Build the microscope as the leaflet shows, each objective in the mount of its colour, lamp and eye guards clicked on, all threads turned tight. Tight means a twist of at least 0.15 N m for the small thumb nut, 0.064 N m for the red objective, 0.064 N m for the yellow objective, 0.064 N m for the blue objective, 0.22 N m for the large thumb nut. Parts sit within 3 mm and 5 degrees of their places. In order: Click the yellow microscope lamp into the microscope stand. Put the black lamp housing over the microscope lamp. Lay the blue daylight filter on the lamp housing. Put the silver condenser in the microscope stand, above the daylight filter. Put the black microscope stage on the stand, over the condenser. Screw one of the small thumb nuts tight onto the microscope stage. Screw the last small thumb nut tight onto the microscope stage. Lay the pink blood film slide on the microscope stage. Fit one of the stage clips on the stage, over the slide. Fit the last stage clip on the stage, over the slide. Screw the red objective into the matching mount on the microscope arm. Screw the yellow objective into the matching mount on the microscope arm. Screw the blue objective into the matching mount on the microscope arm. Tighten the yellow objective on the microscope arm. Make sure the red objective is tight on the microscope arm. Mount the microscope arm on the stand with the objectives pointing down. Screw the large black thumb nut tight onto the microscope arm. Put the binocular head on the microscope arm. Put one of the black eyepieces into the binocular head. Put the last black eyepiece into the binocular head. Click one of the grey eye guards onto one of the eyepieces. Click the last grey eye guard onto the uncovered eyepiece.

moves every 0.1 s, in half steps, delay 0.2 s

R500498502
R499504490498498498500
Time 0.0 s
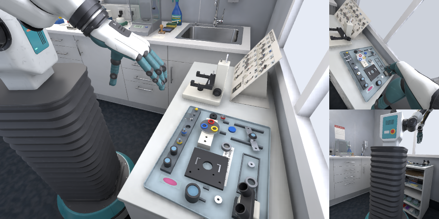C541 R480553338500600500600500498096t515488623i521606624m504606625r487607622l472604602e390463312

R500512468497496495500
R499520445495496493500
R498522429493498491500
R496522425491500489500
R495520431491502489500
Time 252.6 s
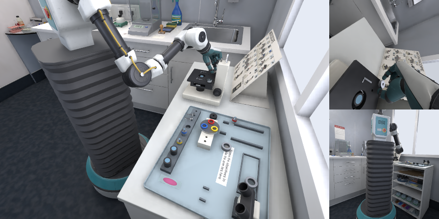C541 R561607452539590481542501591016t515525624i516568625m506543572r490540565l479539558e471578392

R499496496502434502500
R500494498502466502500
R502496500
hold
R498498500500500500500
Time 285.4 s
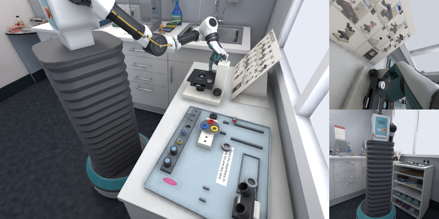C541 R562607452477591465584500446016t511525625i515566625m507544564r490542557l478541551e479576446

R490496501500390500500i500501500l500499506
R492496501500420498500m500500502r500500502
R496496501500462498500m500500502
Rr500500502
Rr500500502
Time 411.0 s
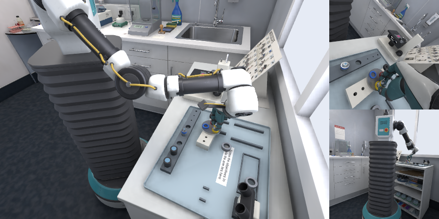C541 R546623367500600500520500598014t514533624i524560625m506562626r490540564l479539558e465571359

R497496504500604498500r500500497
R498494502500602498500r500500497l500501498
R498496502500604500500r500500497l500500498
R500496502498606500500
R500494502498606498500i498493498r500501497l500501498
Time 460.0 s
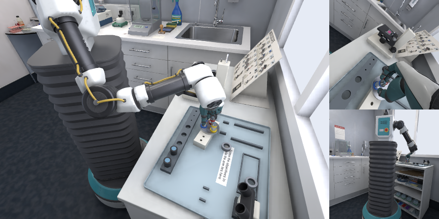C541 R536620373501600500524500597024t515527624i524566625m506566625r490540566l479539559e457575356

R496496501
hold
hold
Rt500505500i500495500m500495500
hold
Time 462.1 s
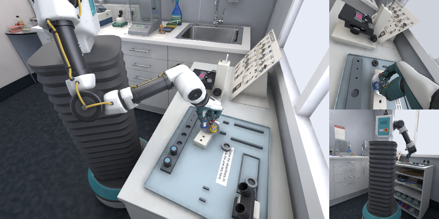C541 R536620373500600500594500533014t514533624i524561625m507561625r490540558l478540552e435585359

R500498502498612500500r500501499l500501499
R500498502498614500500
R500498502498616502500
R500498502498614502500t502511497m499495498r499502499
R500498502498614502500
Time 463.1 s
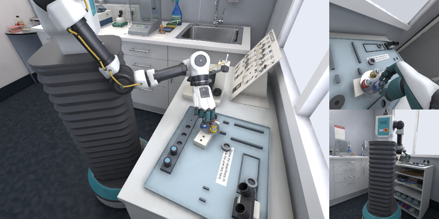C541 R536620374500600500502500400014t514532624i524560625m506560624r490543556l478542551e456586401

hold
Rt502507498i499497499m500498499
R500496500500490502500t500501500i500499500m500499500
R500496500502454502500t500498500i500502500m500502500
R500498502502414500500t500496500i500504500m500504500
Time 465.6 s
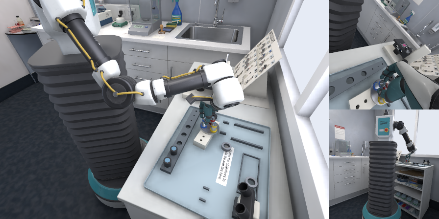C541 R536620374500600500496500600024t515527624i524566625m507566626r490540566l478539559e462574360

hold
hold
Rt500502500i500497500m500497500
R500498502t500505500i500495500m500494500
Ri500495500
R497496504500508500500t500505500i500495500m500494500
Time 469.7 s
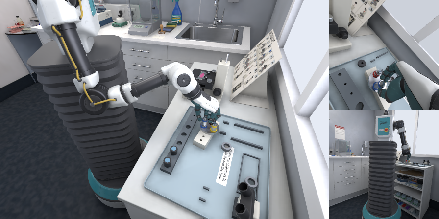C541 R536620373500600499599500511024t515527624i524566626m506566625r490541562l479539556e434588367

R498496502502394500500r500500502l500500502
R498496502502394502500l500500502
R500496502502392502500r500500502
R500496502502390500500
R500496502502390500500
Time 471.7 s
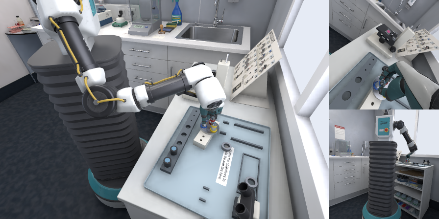C541 R536620373499600500560500580014t515533624i524562626m506561625r491541563l479539557e445578352

R500496502498608498500l500500498
R500496502500608500500r500500497l500500498
R500496500500610500500
R500496500498612500500t502510497i499492498r500501497l500501498
R500496500496614499500
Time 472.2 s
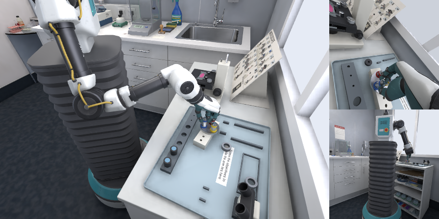C541 R536620374500600501600500499014t515532624i524561626m506560625r490540559l479539554e434589369

R500496500498614502500
R500496500498614502500m500497499r500501498l500501499
R500496500498612502500
R500496500498614502500
R500496500498612502500
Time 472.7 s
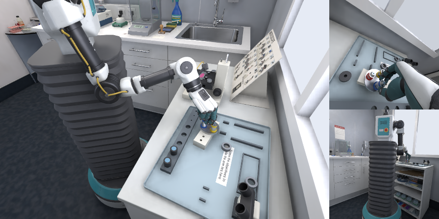C541 R536620374500600501553501415014t515531624i525560626m506560625r490542556l478541552e444591395

R500496500498582502500
R500496500498540500500
R498496498
R498496498500500500500
hold
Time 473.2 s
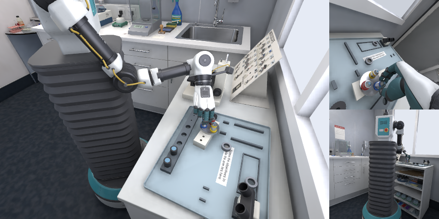C541 R536620374500600500499500400014t513531624i524559626m506560625r490542556l478541551e457585401

R498496500t503508498i499497499m500498499r500501500
R498494502500498500500t501502500i500499500m500499500r500501500
R500494502500482500500t500498500i500502500m500502500r500499500
R500494502500440500500t500497500i500504500m500504500r500499500
R498496502500398500500t500496500i500504500m500504500
R496498501500380500500m500503500
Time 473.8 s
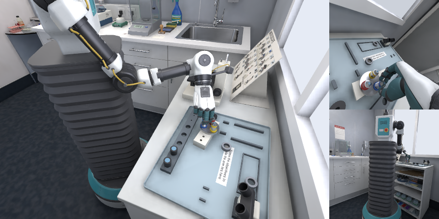C541 R536620374500600500508500400017t513529624i525560626m506562625r490542556l478541552e453587400

R496496501500376498500t501500500i500504500m500502500r500499502l500500502
R498496500500376498500r500499504
R500496502500386498500i499502499m500501500l501498505
R499496504500428498500t501500500r500500506l500499503
Rl500500503
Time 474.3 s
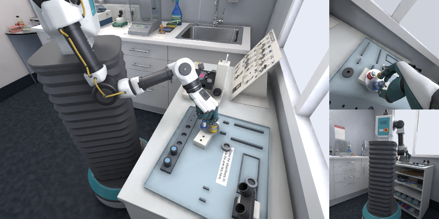C541 R536620373500600499590500456024t514527624i525566626m506565625r490540559l478541553e436592381

R499498504502496500500l500500502
Rr500500502l501499502
R500498502l501499502
hold
Rl500500501
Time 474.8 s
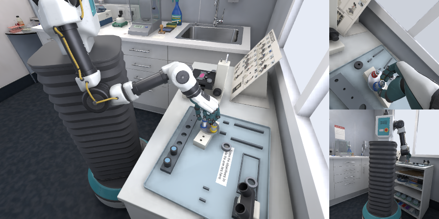C541 R536620374500600500597500476024t515527624i524566625m506566625r490540565l479539558e435591378

hold
R500500500
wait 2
R500500502t500501500m500500501r500500501
Rt500505500i500496500m500496500
R498502502500502500500m500495500
Rt500505500m500495500
R498500502500506500500t500499500i500496500m500495500
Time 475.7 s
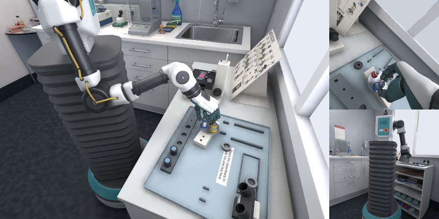C541 R536620374500600500597500476020t515529624i524565625m506564625r490540566l478539559e434591378

R500498502500530500500i500496500m500500499
R499498504500556500500t500504499i499500500m500498499
R499496504500570502500t501513497i499497499m500495498r500500498l500500499
R499496504500574502500t502519494i499494497m499492497r500500497l501500497
R500496502500576500500t503520493i499490496m499490495
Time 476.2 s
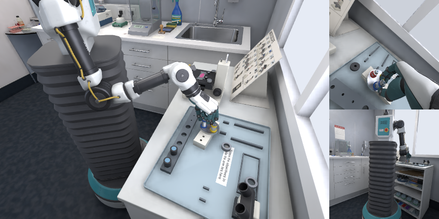C541 R536620374500600500588500452016t514531624i524562625m506561625r490540566l478539559e437592387

R502496502498576500500t504519494r500500497l501501497
R502496500498578500500t506518494i498491497r500500497l501501498
R502494500498578500500m500491496l500500498
R500494500500576500500r500500497l500500498
R500496500500572500500
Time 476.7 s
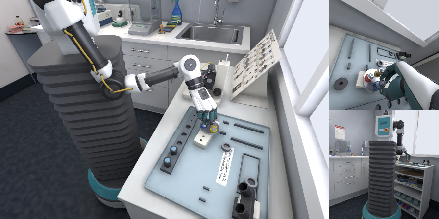C541 R536621374500600500539500408012t511533624i524560624m506559624r490540561l479540555e449589399

R500494500500548500500t510519494r500500497l500501498
hold
hold
Rt510518494i498491497m500493497r499501499l500501499
hold
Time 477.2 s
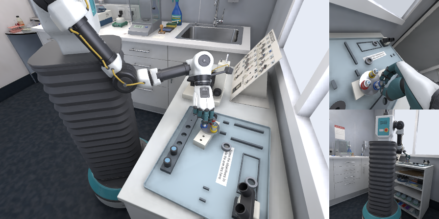C541 R536620374500600500499500400010t511534624i524561625m506557624r491540558l479540552e456585401

Rt505509498i499495499m500497499
R500498500500502500500t499500500i500499500m499500500r501499500l500499501
R500486500t500498500i500502500m500502500
R500464502500500500500t500496500i500504500m500505500
R502442500500496500500t502494500i500507500m500509500r500500502l500500502
R500434502500490500500t503494500i500504500m500508501r500499502l501499504
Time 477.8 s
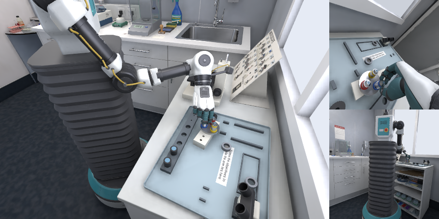C541 R536619374500600500498500400015t510531624i524563625m506559624r491540557l478540552e457585401

R500448500500480500500t503496500r499501505l500500503
R500472500500468500500t503499500r499500504l500500503
R503494496500456500500l500500503
R505500497498446500500i499500500r500500502l500500502
R507500495498440500500r500500502
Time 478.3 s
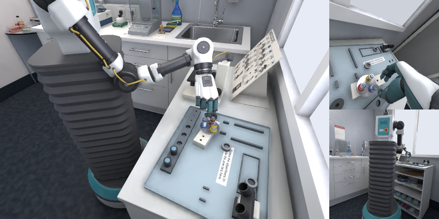C541 R537608373500600501516501401027t514526624i524568625m506567625r490540562l478540557e456586400

R507500495500438500500r500500502l501500501
R507500495500438500500r500500502
R506500497500438498500
R506500497500438498500l500499501
R506500497500438500500
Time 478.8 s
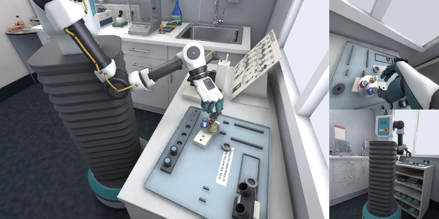C541 R539609372500600500564500423027t515526624i523568625m506567625r490540565l479540559e447589391

R506500497500436500500
R507500495500438500500
R507500495500438498500
R506500497502438498500
R506500497502438500500
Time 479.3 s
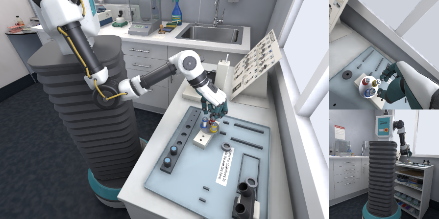C541 R541610370500600499595500468027t515526624i523568625m506567625r490540566l479539560e442589374

R507498495500438500500
R507500495500438500500
R506500497500440500500
R508498497502444500500
R506498497502448498500
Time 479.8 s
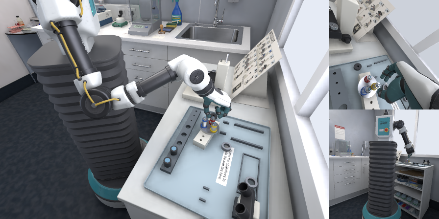C541 R543611369500600499597500523027t515526624i523568625m506567625r490540566l479539560e443582357

R506500497500456498500
R504504499500464500500
R502510500500474500500
R500520502500486500500
R498522502
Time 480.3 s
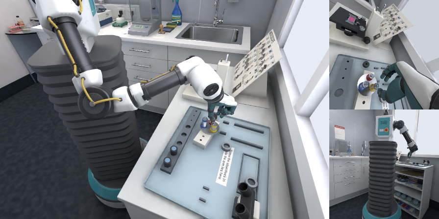C541 R545612368500600500581500559027t515526624i523568625m506567625r490540566l479539560e448576351

hold
R498500502500500500500
hold
hold
hold
hold
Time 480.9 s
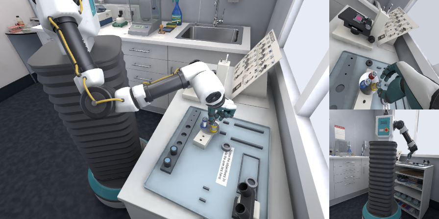C541 R545615368500600500578500562027t515526624i523568625m506567625r490540566l479539560e448577352

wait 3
R500506502
R498514502
R497522504
R498524502
R498524502
R500516502
R500508502
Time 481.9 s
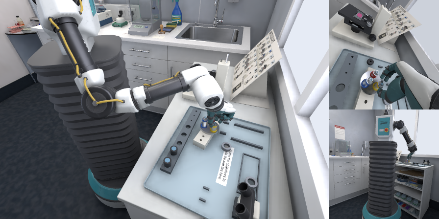C541 R545620368500600500578500562027t515526624i523568625m506567625r490540566l479539560e448578354

R500500502
hold
hold
R498496502500498500500t500502500m500499500
R498496502500492500500t501508499i500497500m500496499r500501499l500501498
R500496502500460500500t500503500i500499500m500499500r500501500l501500500
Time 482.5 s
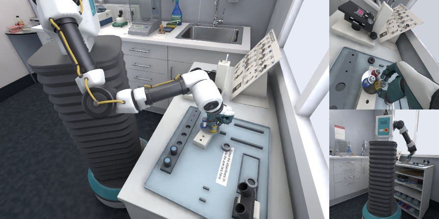C541 R545622368500600500578500562026t515526624i523568625m506567625r490540566l479539560e448579355

R500498502500426500500t501509498i500496499m500496499r500500498l501500498
R502496500500408500500t500497501i500500501m500501501r500500501l500500501
R500496502500404500500t499496501i500500501
R501494504500402500500t499494501l500500501
R499494504500408500500t500498500
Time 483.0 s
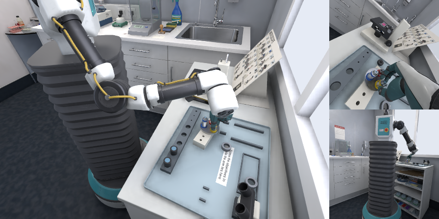C541 R545623367500600500530500595021t515529624i523566626m506565625r490540566l479539559e462573358

R497494506500440500500
hold
Rm501503500
R494498501500500502500
Rm501504501
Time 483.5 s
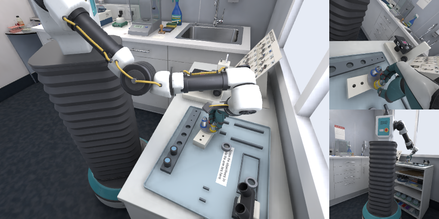C541 R545622368501600500486500599023t515527624i523566626m506564625r490540566l479539559e476565365

Rm501504501
Rm501505501
R495498505t500505500i500493500m500497501
R493498505
R493498505t500505500i500493499m500497501
Rt500499500i500498499m500496500
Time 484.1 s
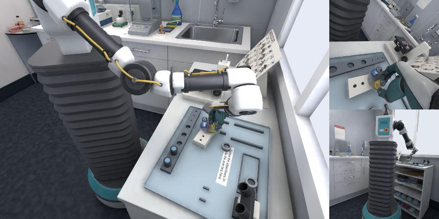C541 R545622368500600501486499599018t515529624i524563626m506562625r490540566l479539559e476565366

R496498501498516500500t501504499i500496499m500499500
R498498502498544500500t502512497i499493498m500496498r500500498l500500498
R496498501500564498500t502520494i498490497m500494497r500500497
R496496501500572498500t503522493i498490497m499492496l501500497
R498496502500574500500i498490497m499491496r500500497
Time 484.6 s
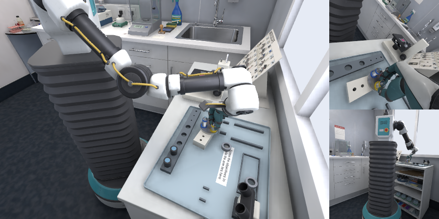C541 R545623368500600499506501600014t514530624i524559626m506559625r490540565l479539559e468570361

R498496502500574500500t508520493m499490495r500500497l501501497
R500496502500574498500
R498496502500574498500t511520493m500489495r500500497l500500498
R500496502500558498500t512519494l500500498
R499496504500532498500t514520494r500501497l500500498
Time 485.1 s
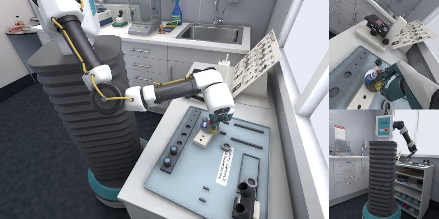C541 R544623368500600500564500577011t508533623i524556625m506560625r490540561l479540555e450578355

R502496502500510500500
Rt514520493i497491496r500501498l500501498
hold
R500496502t510516495i498493497m499492496
Rt503505499i499497499m500497499l500500501
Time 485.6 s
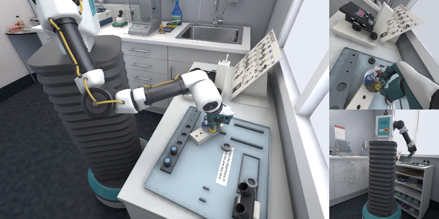C541 R544623368500600501578500562012t510532624i524557625m507559625r491541557l479541551e447579355

R500496502498502500500t500499500i500501500m500501500r500500501l500499501
Rt500497500i500503500m500503500
R498494502500500500500t500496500i500505500m500505500
R498476502t503495500i500509500m500506500r500500502l500500502
R498454502500500500500t504497500i499507500l501499505
R500440502500506500500t504500500i499503500r500499506
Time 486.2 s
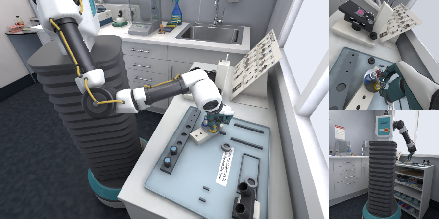C541 R544622368500600500578500562020t510528624i524562625m506563625r491541558l478540552e447579354

R499438504500510500500l500500503
R501458504500522500500r499500504l500500503
R501484508500534500500r499500502l500500502
R502500514500548500500r500500502
R504502515500556500500
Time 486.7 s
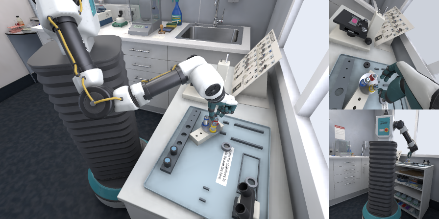C541 R545610368500600500585500553025t514527624i524566625m506566625r490540564l478539558e447578353

R506502515500558500500r500500501
R506502515500560502500
R506502517498560500500
R506502515498560500500
R506502515498560500500
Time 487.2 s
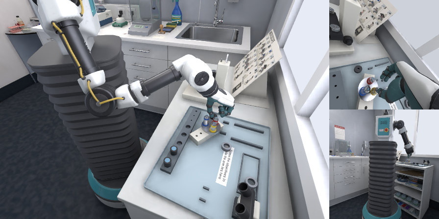C541 R546611372500600501600500506025t514527624i524566625m506566625r490540566l479539559e445586369

R506500515500560500500
R504502517500558500500
R504502515498556502500
R504502513498550502500
R505500511498546500500
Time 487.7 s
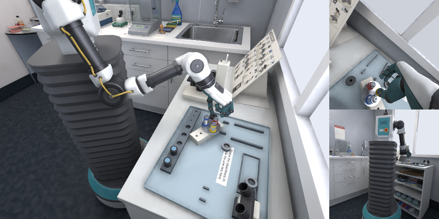C541 R547613375500600501590500456025t514527624i524566625m506566625r490540566l479539559e450588388

R503502508500536500500
R501508508500528500500
R499516504500518500500
R498522502
R498516502
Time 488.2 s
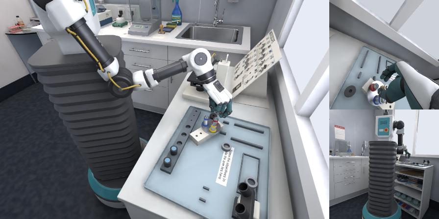C541 R549614377500600501570500428025t514527624i524566625m506566625r490540566l479539559e454587396

hold
hold
hold
R496506501498500500500
R495514503
R495522503
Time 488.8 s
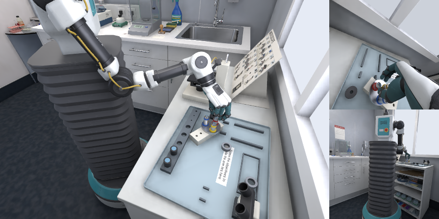C541 R549618377500600501569500427025t514527624i524566625m506566625r490540566l479539559e453587397

R498522502
R498522502
R500516502
R498508502
hold
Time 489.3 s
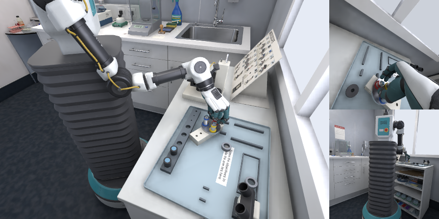C541 R548624377500600500569500427025t514527624i524566625m506566625r490540566l479539559e452588397

hold
hold
R500496502500498500500t501502500i500498500m500499500
R500496502500492500500t501507499i500496499m500497499r500500498l500500499
R500496502500470500500t501500500i501500500m500500501r500500501l500500501
R498496502500444500500i500502500m500501500r500500501
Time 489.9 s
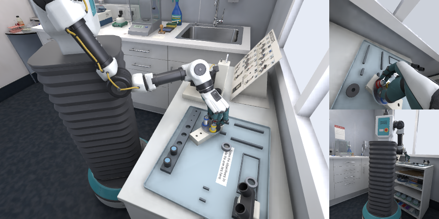C541 R548625377500600500570500429021t515529624i524565625m506565625r490540565l478539559e451588396

R496496499500428500500t500497501r500500501
R498496500500428498500i500501500
R498496502500454498500
R498496502
hold
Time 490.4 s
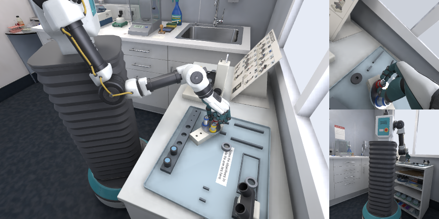C541 R548625377500600500596500472024t517528625i524566625m506566625r490540566l478539560e446590386

R498496500500500500500t497500499
hold
Rt496499499
Rt498503500i500495500m500496500
R498498498
R499498496i500495500m500496500
